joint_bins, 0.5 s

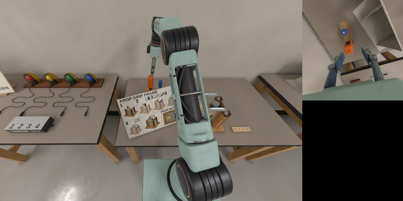R joints -13 47 -9 55 13 77 98, 663 124 1044, 2 10 -99, -100 7 -1, 66. Torso joints 369. Base. Head 0 50. Camera -3 135 1501, 64 0 -77, 0 -100 0

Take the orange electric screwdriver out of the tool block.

125 141 129 121 129 121 133 122 128 128 128 128 128 128
